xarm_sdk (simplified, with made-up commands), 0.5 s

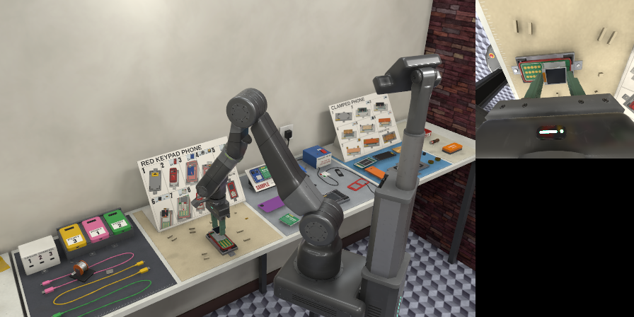R 484 -29 882, 0 0 -100, 89 -46 0, 47. Base. Camera -327 1117 1931, 47 -75 -47, -86 -51 -3
arm.set_servo_cartesian([483.7, -28.5, 881.6, -179.7, -0.1, 62.9])
arm.set_gripper_position(365)
base.move(0.0, 0.0, 0.0)

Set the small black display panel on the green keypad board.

arm.set_servo_cartesian([483.8, -28.3, 863.6, -180.1, -0.2, 62.4])
arm.set_gripper_position(335)
base.move(0.0, 0.2, 0.0)
